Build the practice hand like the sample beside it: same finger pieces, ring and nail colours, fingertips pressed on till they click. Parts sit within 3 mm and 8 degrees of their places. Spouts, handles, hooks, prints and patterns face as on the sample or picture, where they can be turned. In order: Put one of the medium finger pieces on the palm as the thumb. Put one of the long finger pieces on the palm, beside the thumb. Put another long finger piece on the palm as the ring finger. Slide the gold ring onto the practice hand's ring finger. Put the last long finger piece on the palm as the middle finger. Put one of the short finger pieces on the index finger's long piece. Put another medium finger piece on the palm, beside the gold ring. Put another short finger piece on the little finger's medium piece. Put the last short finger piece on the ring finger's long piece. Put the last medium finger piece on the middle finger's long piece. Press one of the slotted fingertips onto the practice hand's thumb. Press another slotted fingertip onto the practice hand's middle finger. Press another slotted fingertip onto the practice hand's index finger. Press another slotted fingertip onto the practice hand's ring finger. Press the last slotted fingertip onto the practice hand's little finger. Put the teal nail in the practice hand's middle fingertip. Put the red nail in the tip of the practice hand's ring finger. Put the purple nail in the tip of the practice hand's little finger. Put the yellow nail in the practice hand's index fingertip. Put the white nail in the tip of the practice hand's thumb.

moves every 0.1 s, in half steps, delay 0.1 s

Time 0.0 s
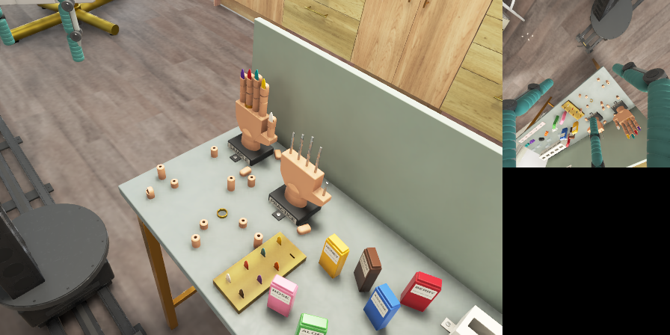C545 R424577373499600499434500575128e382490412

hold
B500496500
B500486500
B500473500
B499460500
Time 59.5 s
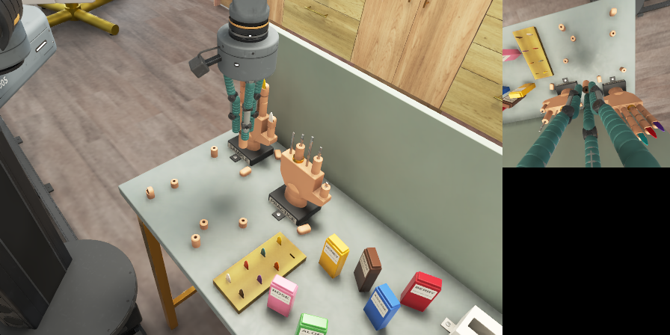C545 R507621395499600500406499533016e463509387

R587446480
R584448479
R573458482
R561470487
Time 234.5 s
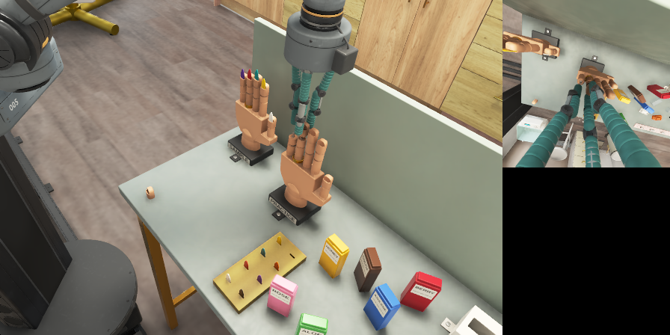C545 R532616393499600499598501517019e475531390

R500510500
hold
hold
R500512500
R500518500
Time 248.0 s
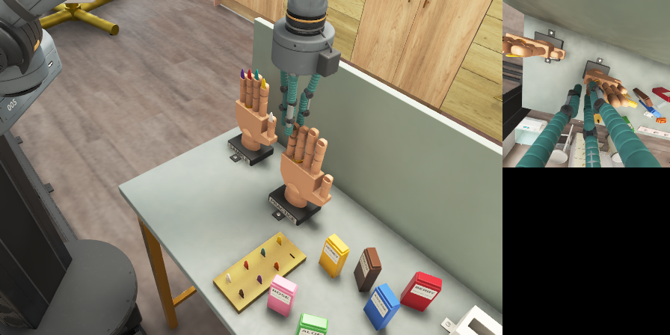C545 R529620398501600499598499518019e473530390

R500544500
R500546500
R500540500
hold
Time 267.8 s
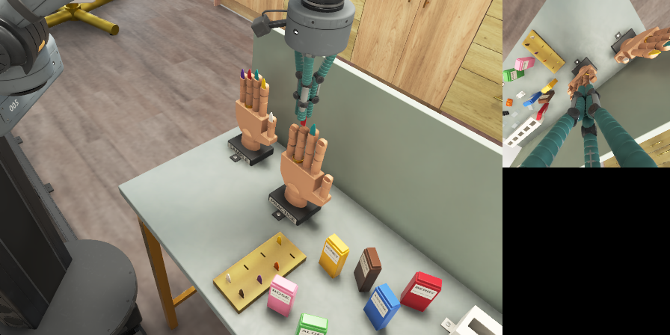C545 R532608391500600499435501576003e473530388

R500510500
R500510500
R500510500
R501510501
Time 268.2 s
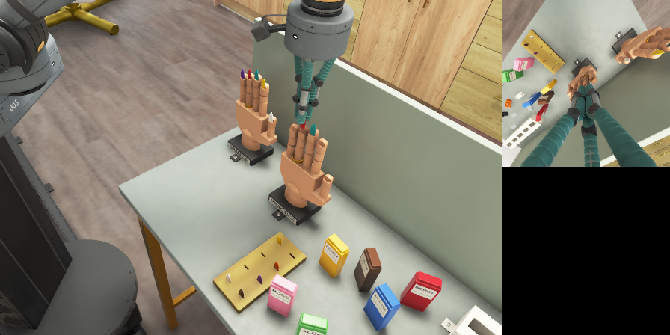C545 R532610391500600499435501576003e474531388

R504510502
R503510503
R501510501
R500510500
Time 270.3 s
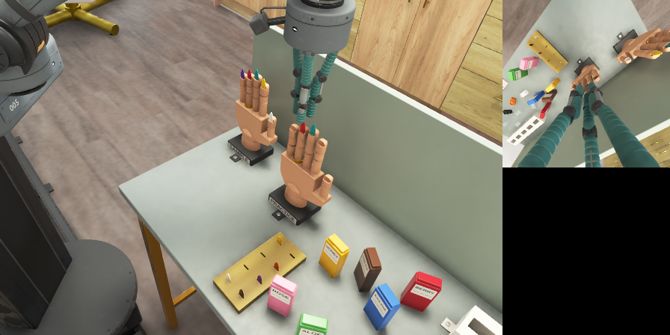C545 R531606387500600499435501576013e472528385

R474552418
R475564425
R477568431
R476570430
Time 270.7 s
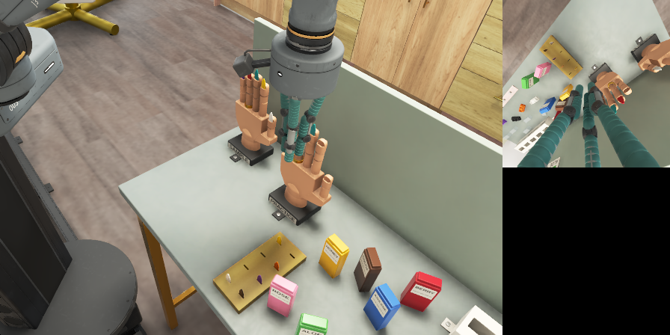C545 R525616370500600499435501576013e468528373

R476570430
R476572430
R479572433
R479566438
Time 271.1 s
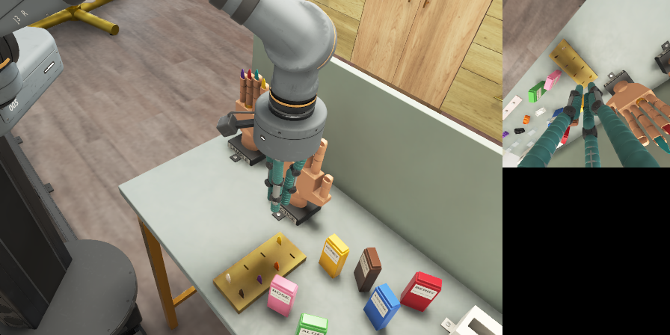C545 R520631354500600499435500576013e467533363

R481558444
R485548457500502500500
R490540468
R494534476
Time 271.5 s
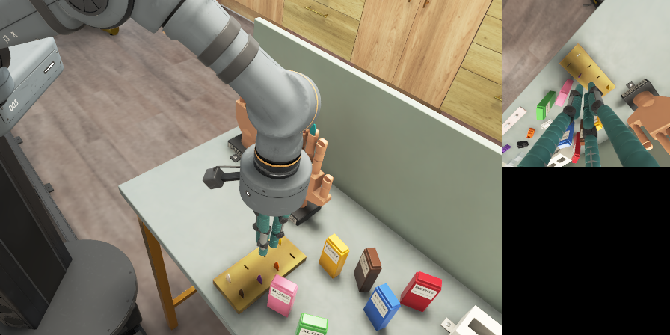C545 R515645342499600500435500576013e468539354

R494534481
R496530490
R500522497
R500512500
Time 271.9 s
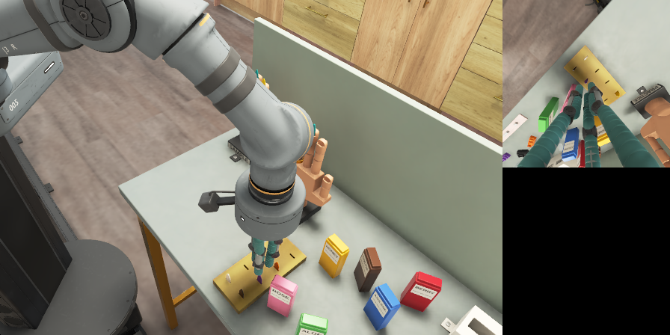C545 R514652338499600500435500576013e468544351

hold
hold
R500500500
hold
hold
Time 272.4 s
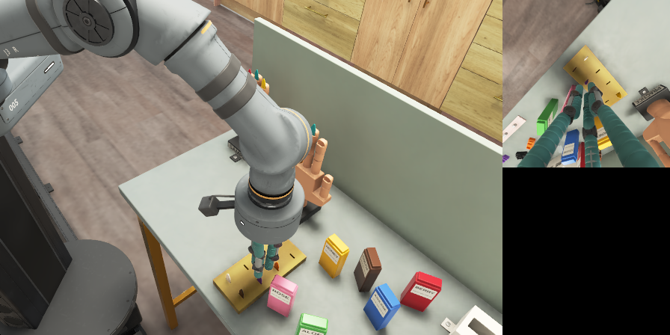C545 R514654338499600499436500576013e469545351

hold
R497512503
R495526507
R497536506
R499536501
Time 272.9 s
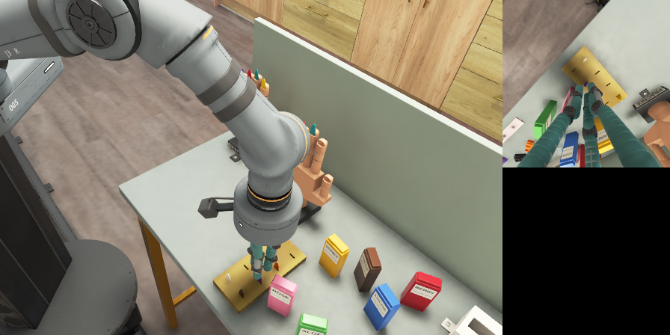C545 R514656339499600499436500576013e469546351

R500530500
R500524500
hold
R500504500
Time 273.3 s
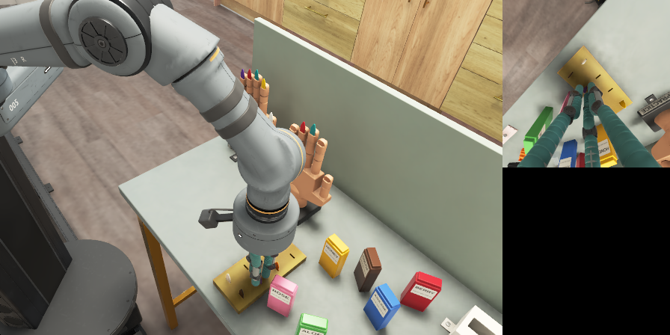C545 R513663339499600500435500576013e471550351

hold
R500500500500500500487
hold
hold
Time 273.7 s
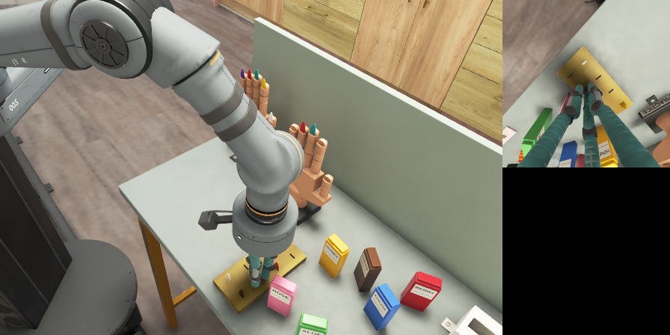C545 R513664339499600499436500576012e471551351

hold
hold
hold
R500484500
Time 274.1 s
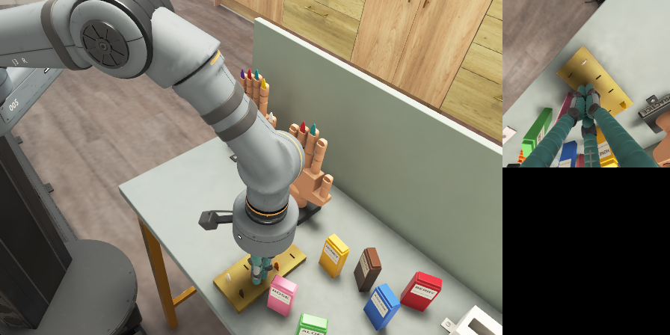C545 R513664339499600499435500576003e471551351

R500468503
R504450516
R509440533500500500500
R513428553
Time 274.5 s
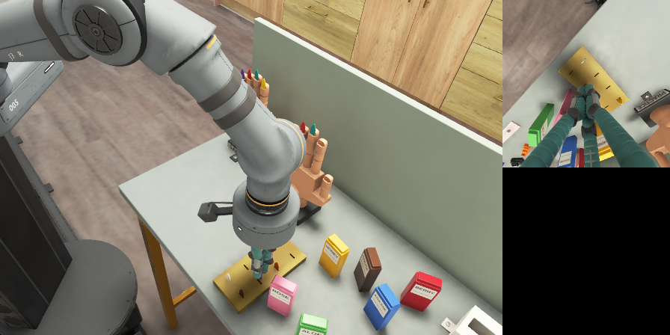C545 R514657340500600499436500576003e470546352

R514422563
R516420567e488460543
R517422569
R517422569
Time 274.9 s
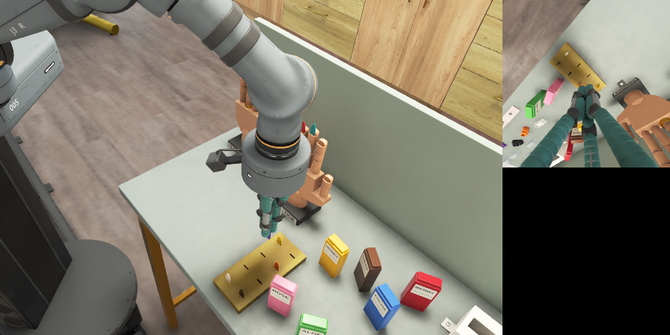C545 R517641353500600499436501576003e467535361

R520422572
R518424570
R518424570
R518426570
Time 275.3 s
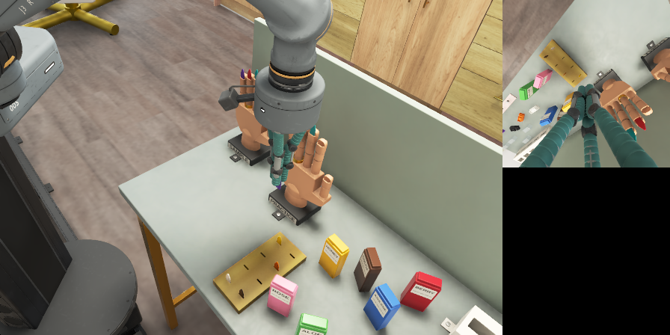C545 R521623368500600499436501577003e466528371

R520432574
R519446577
R521464576
R519488564500498500500
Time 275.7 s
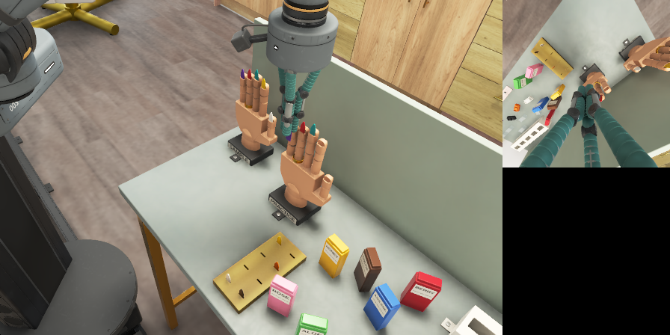C545 R525608384500600499436501577003e467525382

R513510550
R506522527
R502522509
R500514500
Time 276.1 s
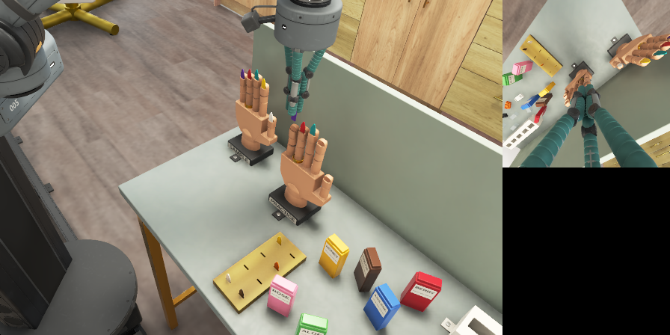C545 R528609396500600499435501576003e470527389

hold
R500500500
hold
hold
hold
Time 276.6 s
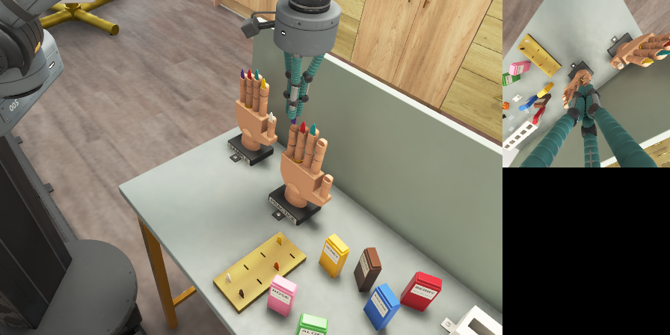C545 R528611396500600499435501576003e470527389

hold
R500502500
R500506500
R500510500
R500510500
R503510500
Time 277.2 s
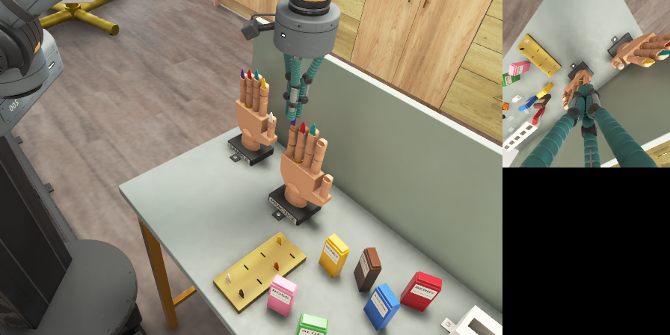C545 R528612396500600499435501576003e471528389

R504510502
R503508503
R503508503
R501510501
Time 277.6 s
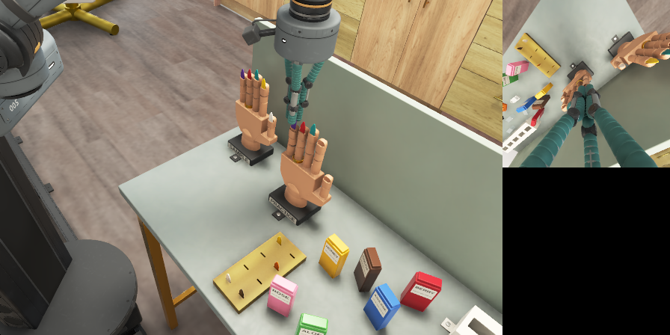C545 R529614396500600499435501576003e471529389

R501510501
R500510500
R500512500
R500512500
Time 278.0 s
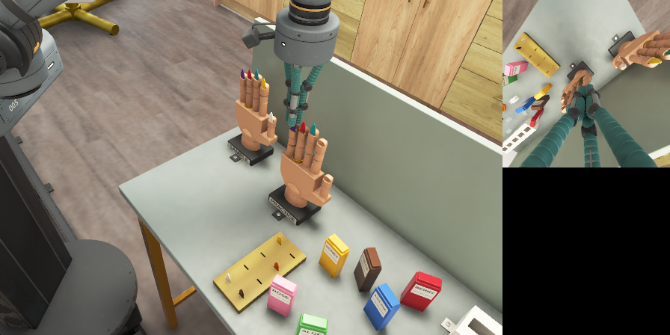C545 R529615396500600499435501576003e471529389

hold
hold
R501512501
R501514501
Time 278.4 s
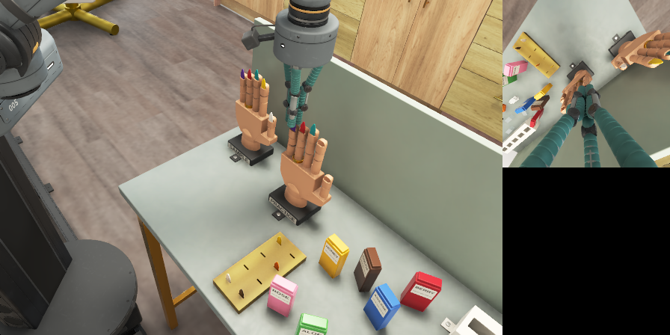C545 R529616396501600499435501576003e471529389

R501514501
R501514501
hold
hold
R501508501501500501510
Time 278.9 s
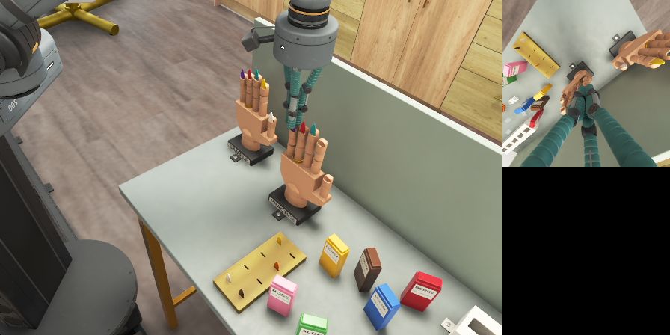C545 R529617396501600499435501576003e472530389

R501506501501500501507
R501502501
R500496500
R500496500
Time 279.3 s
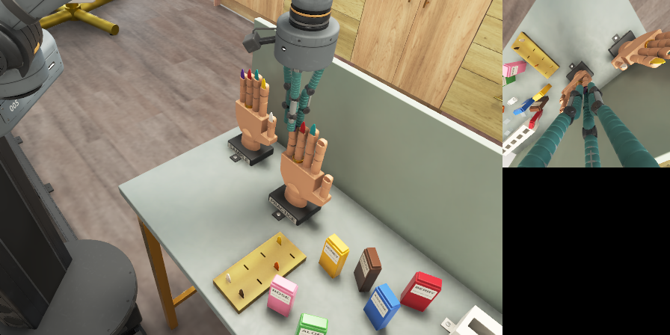C545 R529617396500600499435500576013e472530389

hold
hold
R500482500
R499466499
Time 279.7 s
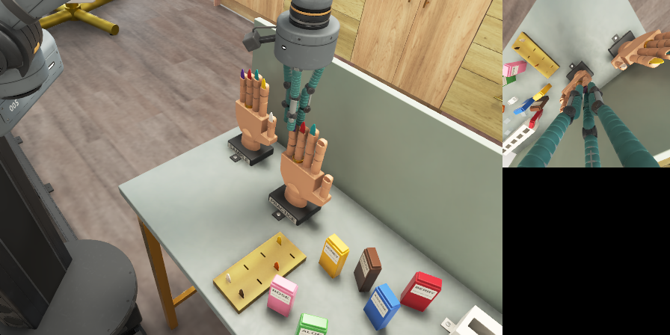C545 R529617396500600500435500576013e472530389

R498458491499494499500
R497462479497486500500
R495478456497470500500
R494498437497454500500
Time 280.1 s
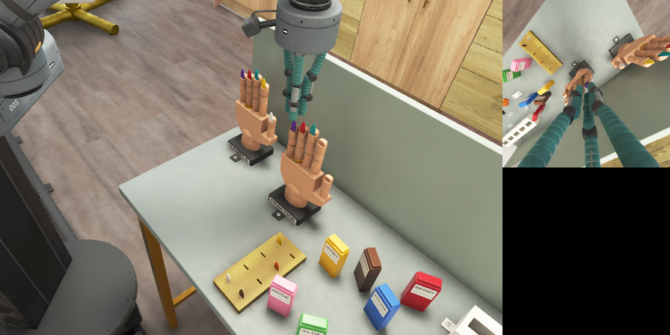C545 R528608394501600499432501573013e470527388

R492516429497446500500
R493530433497446500500
R493538439497446500500
R494544440497446500500
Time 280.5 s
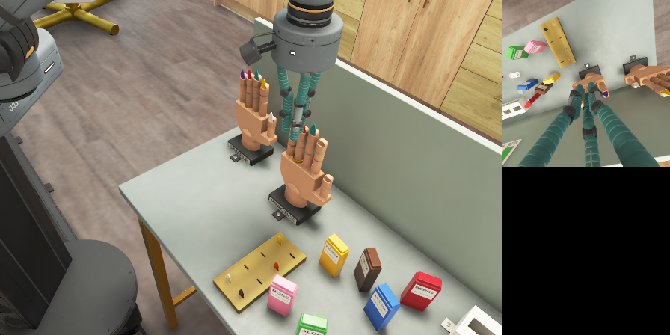C545 R527611380501600497410502543013e468526380

R494554440497448500500
R494566443497450500500e502528460
R495576453497456500500
R497582462499466499500
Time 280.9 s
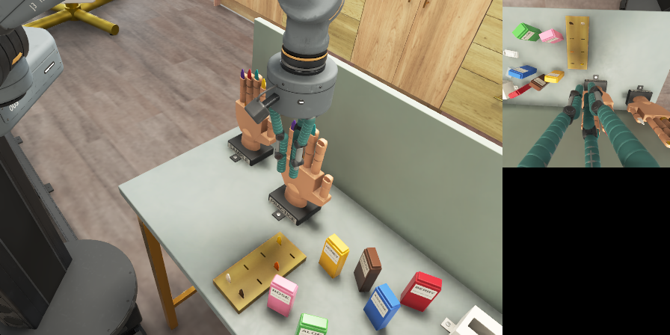C545 R525623367502600496400502504013e468530372

R498586477499478499500
R499584484499486499500
R499578490499492499500
R500568494499496499500
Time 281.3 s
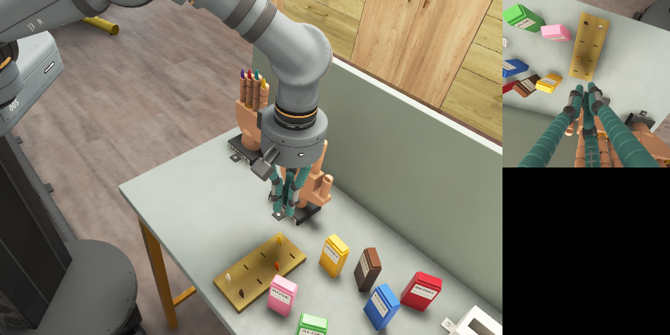C545 R525642361503600496401502484013e471539368

R500550500
R501530501
R500514500
hold
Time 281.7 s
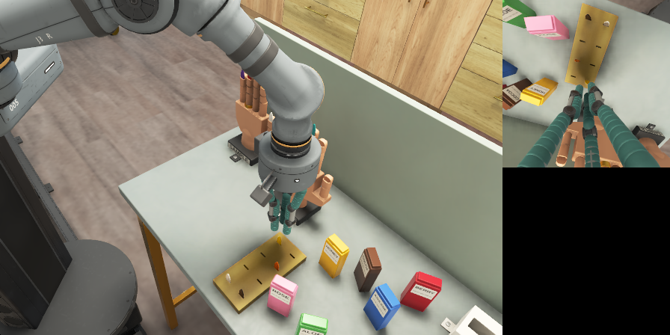C545 R525653360503600495402502482013e474546367

hold
hold
hold
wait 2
R503512497
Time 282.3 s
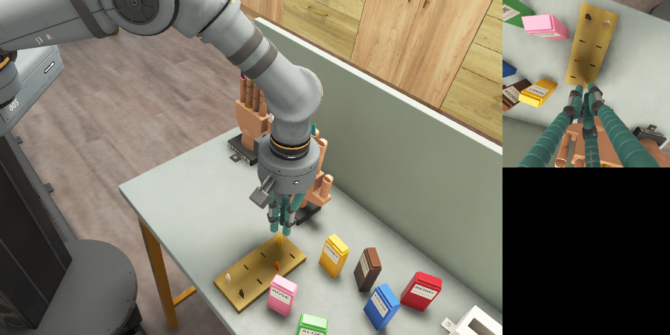C545 R525654360503600495402502482013e474546367

R506526495
R504534496
R501536499
R500530500
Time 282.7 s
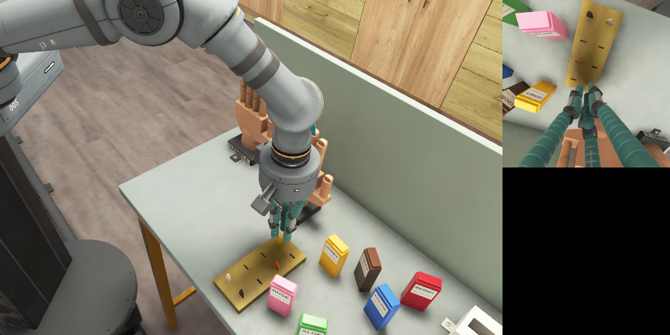C545 R525658359503600495402502482013e476550367

R500524500
R500514500
hold
hold
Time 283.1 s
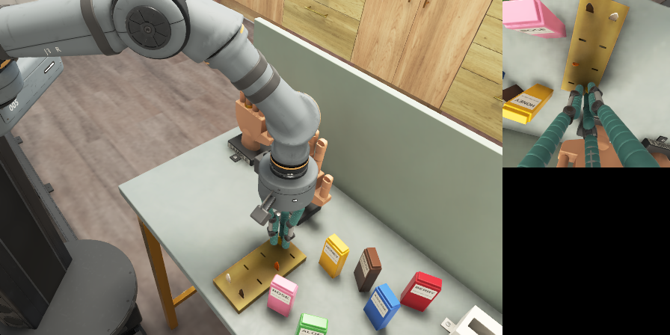C545 R525664359503600495402502482013e477553367

R500498500500500500487
R500500500
hold
hold
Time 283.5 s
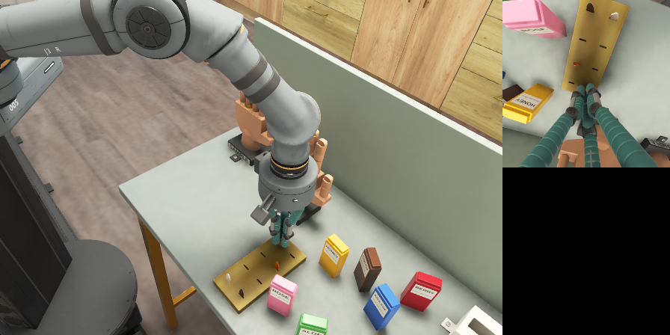C545 R525663359503600495402502482004e477553367

hold
hold
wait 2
R500480500
R501456501
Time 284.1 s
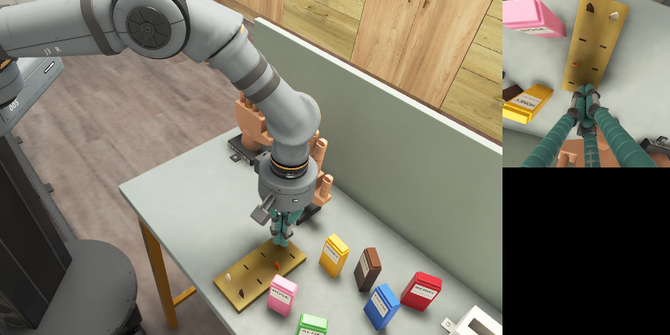C545 R525664359503600495402502482003e477553367

R501426504
R504406507
R509396513
R515394519
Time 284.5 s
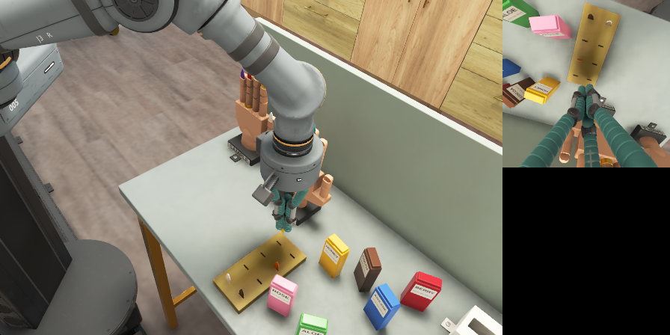C545 R526649360504600495402503482003e474543367

R521396529
R527400538
R532406547
R537414553
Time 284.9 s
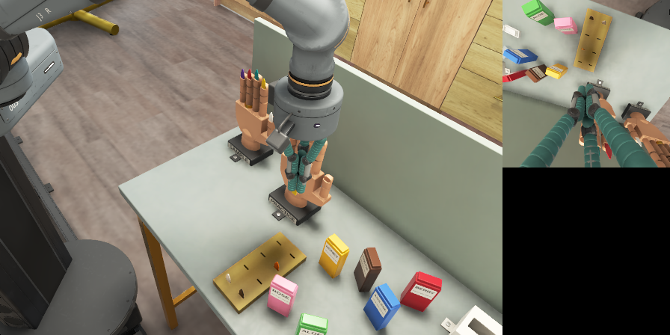C545 R530626366504600495402503482003e472534373

R539428551
R534440545
R527458535
R520474528
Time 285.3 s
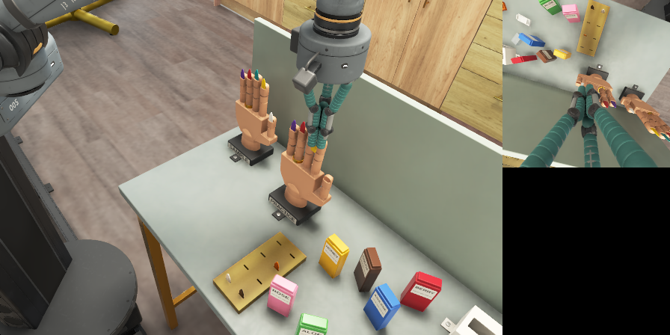C545 R538610376503600495402502483003e477534382

R512496516
R505510506
R503510500
hold
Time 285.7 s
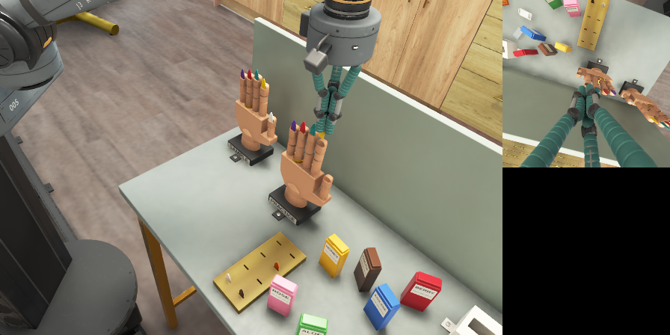C545 R541607381503600495402502483003e480538386

hold
hold
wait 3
R500502500
R501506501
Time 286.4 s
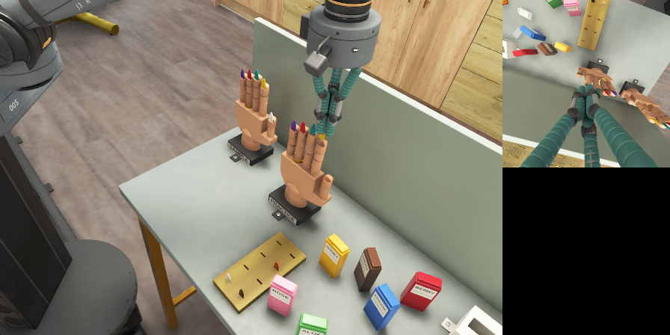C545 R541608380503600495402502483003e480538386

R501510501
R500510500
R500510500
R501510501
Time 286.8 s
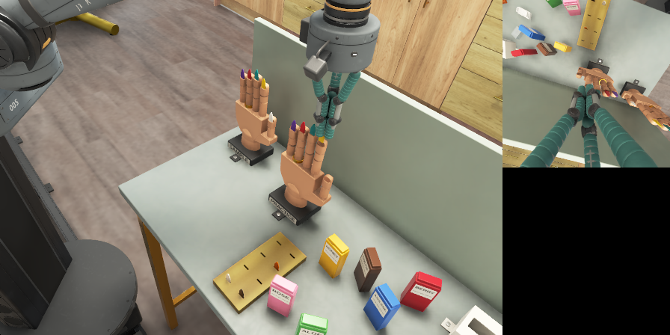C545 R541610380503600495402502483003e480538385

R503510503
R503510503
R501510501
R500510500
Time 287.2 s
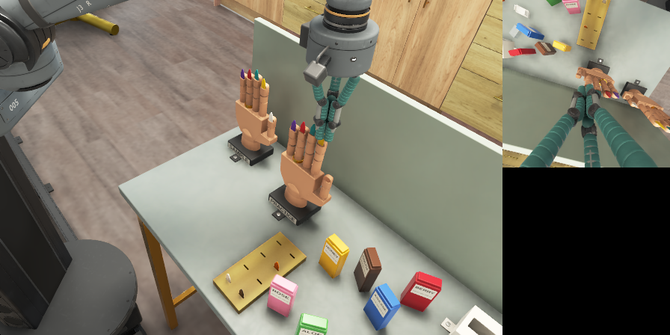C545 R541612381503600495402502483003e480539386

R500510500
R500512500
R500512500
hold
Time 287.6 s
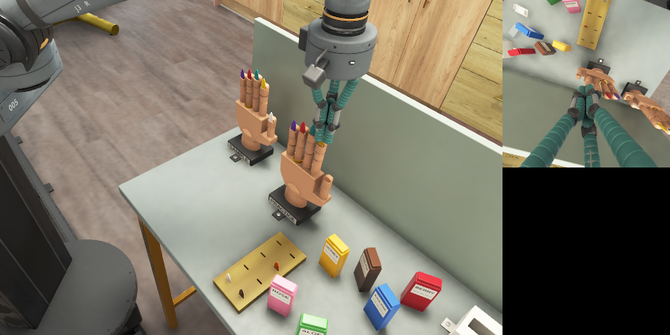C545 R541613381504600495402503483003e480539385

hold
R501510501
R501512501e499510496
R501514501
R500514500
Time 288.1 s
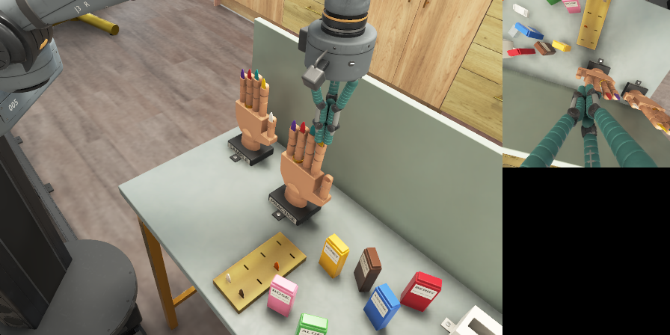C545 R541613381504600495402503483003e480540385

hold
hold
R501510501501498501510
R501506501501498501507
